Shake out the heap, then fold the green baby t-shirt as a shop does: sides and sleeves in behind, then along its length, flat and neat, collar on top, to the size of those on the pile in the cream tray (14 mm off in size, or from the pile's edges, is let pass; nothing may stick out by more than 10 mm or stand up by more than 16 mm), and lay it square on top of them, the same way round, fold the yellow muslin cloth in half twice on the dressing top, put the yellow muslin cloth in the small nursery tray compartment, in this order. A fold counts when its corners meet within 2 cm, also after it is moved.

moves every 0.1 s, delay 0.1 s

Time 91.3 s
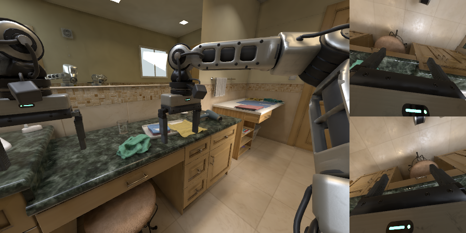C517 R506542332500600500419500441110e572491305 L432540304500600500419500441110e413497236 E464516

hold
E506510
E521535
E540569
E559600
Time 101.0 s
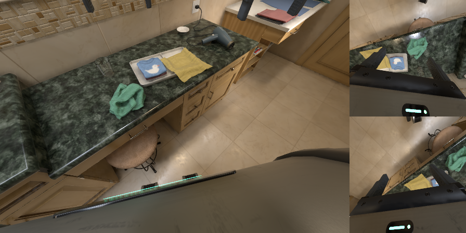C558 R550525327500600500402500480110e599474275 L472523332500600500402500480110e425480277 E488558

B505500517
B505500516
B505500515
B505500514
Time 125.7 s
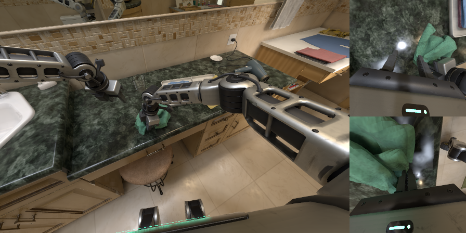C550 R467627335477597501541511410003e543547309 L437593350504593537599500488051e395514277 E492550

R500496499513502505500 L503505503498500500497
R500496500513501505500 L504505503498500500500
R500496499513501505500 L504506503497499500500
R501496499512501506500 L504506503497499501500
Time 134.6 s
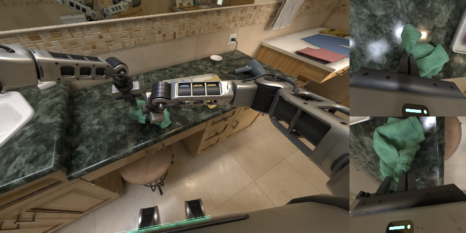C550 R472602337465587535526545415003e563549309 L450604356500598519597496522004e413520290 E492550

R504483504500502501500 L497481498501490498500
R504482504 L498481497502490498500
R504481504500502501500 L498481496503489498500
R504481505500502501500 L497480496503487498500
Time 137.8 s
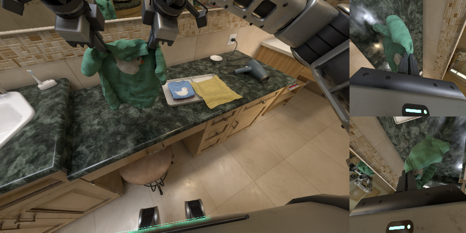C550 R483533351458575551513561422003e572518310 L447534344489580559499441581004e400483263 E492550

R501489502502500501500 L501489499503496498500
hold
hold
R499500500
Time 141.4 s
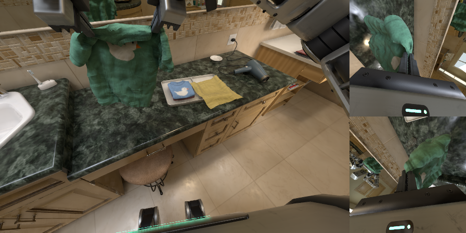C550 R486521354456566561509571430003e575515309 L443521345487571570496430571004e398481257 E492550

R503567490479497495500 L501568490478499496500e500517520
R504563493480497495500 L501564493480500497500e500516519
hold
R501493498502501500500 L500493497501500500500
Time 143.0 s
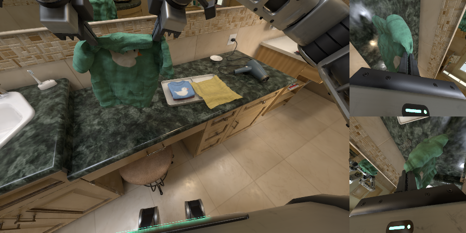C550 R486530352457573553512563423003e575519310 L444530343489579561494438578004e398483260 E492550

hold
hold
hold
hold
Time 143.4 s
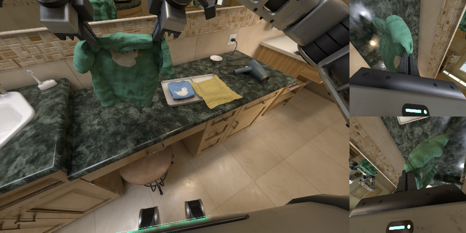C550 R486530352457573553512563423003e575519310 L444530343489579561494438578004e398483260 E492550

hold
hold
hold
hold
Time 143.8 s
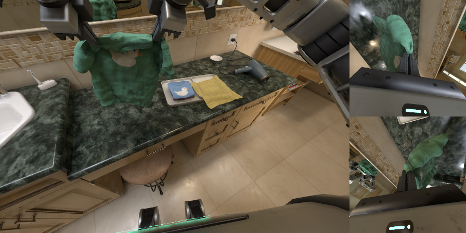C550 R486530352457573553512563423003e575519310 L444530343489579561494438578004e398483260 E492550

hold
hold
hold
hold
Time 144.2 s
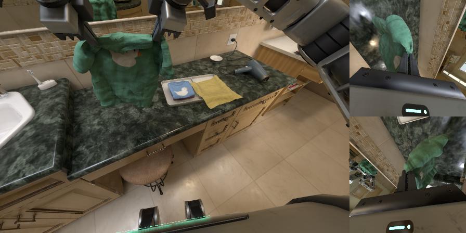C550 R486530352457573553512563423003e575519310 L444530343489579561494438578004e398483260 E492550

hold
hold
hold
B500500501
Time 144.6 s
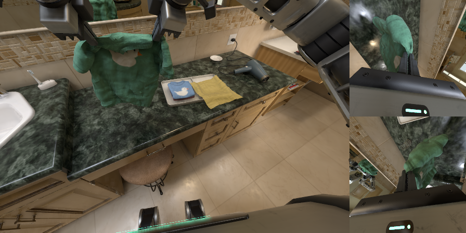C550 R486530352457573553512563423003e575519310 L444530343489579561494438578004e398483260 E492550

B500500509
B500500524
R499500500 B500500542
L497501499 B500500555
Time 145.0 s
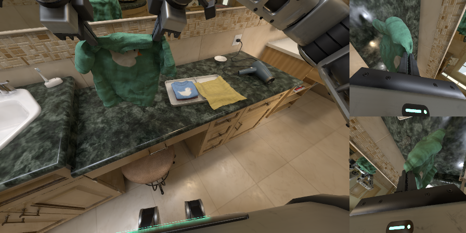C550 R486530352457573553512563423003e575519310 L444530343488579561494438578004e398483260 E492550

B500500562
L498500499 B500500563
R501500501 B500500557
B500500545
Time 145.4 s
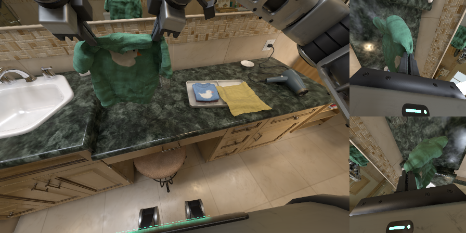C550 R486530352457573553512563423003e575519310 L443530343489578561494438578004e398484260 E492550

B500500528
R503500501 L501500500
R504500501 L501500501
hold
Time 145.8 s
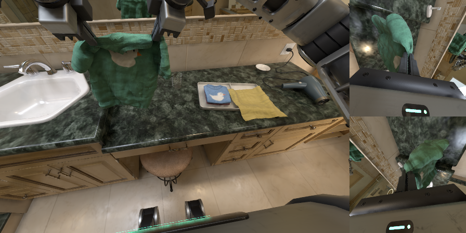C550 R486530352457573553512563423003e575519310 L444530343489578561494438578004e398483260 E492550

hold
R500500500
hold
hold
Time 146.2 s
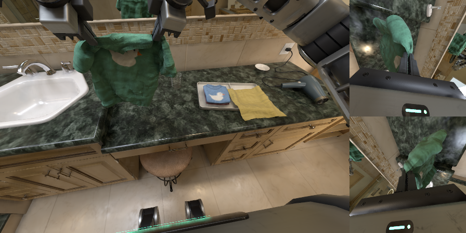C550 R486530352457573553512563423003e575519310 L444530343489578561494438578004e398483260 E492550

R500500500500500500500 L500500500500500500500
hold
hold
hold
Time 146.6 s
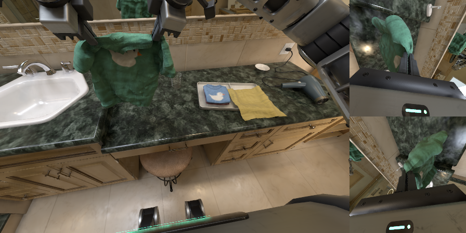C550 R486530352456573553512563423003e575519310 L444530343489578561494438578004e398484260 E492550

hold
hold
hold
hold
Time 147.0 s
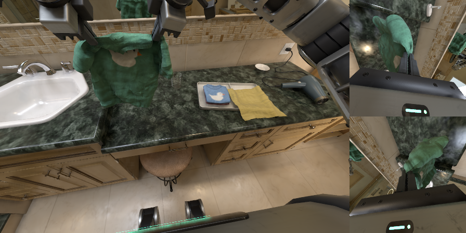C550 R486530352456573553512563423003e575519310 L444530343489578561494438578004e398484260 E492550

hold
hold
hold
hold
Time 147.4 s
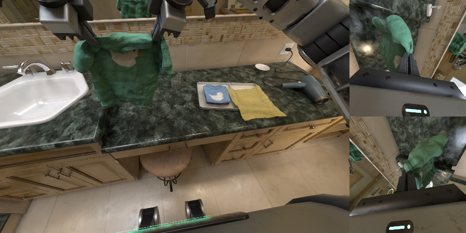C550 R486530352456573553512563423003e575519310 L444530343489578561494438578004e398484260 E492550

hold
hold
hold
hold
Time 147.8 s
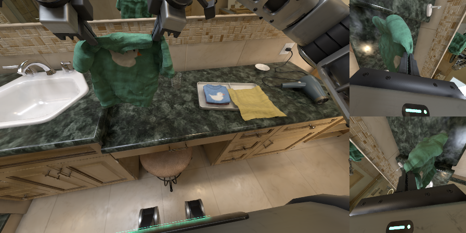C550 R486530352456573553512563423003e575519310 L444530343489578561494438578004e398484260 E492550

hold
hold
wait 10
R504503511502501499500 L502503511502500500500
R507505523504502498500 L505505523504500501500
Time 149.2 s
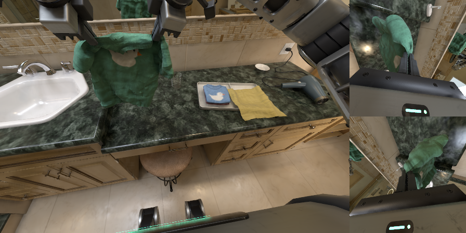C550 R486530353457573554512563424003e575519310 L444530345489578562494437578004e398484261 E492550

R510508532506503498500 L507508533505500501500
R511509536507503498500 L508508537506500501500
R511509539507504498500 L508509539506500501500
R510510540507504498500 L508510540507500502500e520507523
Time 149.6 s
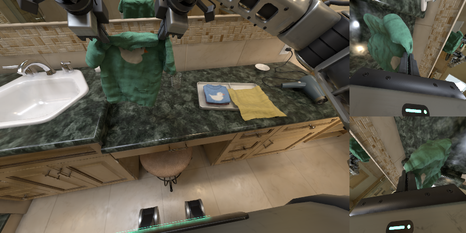C550 R490533367461569561510569429003e575522310 L448533360488573568496432573004e405486270 E492550

R507512538507503499500 L505511539507500502500e518509521
R504511536507502499500 L501511536506500501500e515511519
R501511533507502500500 L498512533506500500500e512512516
R498513531506502500500 L495513532506500501500
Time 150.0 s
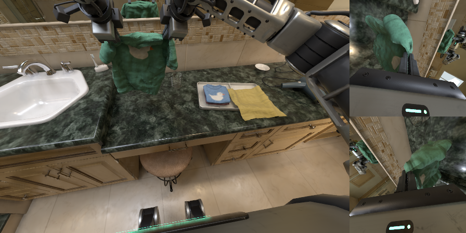C550 R492538382463563568508576435003e572525311 L449538375488566574497425567004e412490278 E492550

R497514531506501501500 L494514531506500501500
R496514531506501501500 L494514530506500501500e505524516
R497515528505501501500 L494515527505500501500e504524515
R497516525505501500500 L494517524505499501500
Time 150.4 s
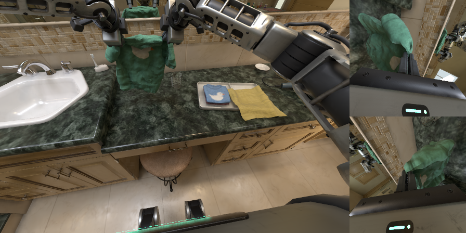C550 R490544395462557573507580441003e567529312 L447544387487561578498421561004e415499285 E492550

R498518519504501500500 L496517518
R499519512 L497519511502500501500e502517507
R501520505 L497520504e497518505
R501522499499501499500 L498522498499499500500e496515503
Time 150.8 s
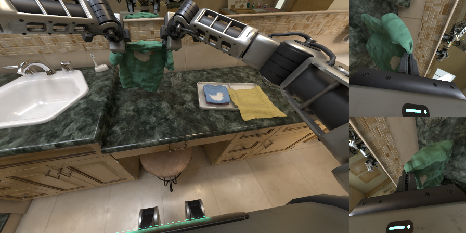C550 R489552400463555575506582443003e563533312 L446552393487558580499419558003e416506288 E492550

R503524493498500499500 L500524493497499499500
R504526490497500499500 L500526490496499499500
R504527489495500499500 L501526488496500500500
R503526488495500499500 L501527487495500499500e492516500
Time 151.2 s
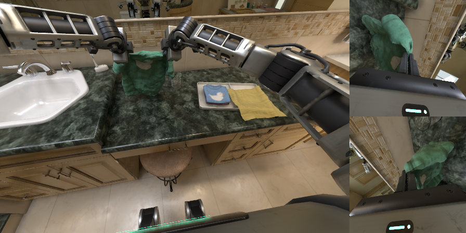C550 R489562396463558572507579439003e566538312 L447562389487562577498422562004e414511289 E492550

R504526486495500498500e508506498 L501526485495499499500
R504526484495500498500 L501526483495499499500
R505525482495500498500 L502525481495500499500
R505525480495499499500 L502526479494500499500e489516497
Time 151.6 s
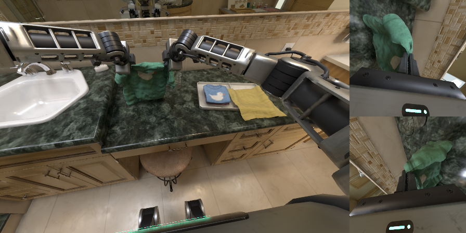C550 R490573389463564567509575434003e569541310 L448572382488567573497426568004e411515288 E492550

R506525478494499499500 L502525478494499500500
R506526476494500498500 L503525476494499500500
R506525475494500498500 L503525475494500499500
R505524475494500498500 L503525474494500499500e490512495
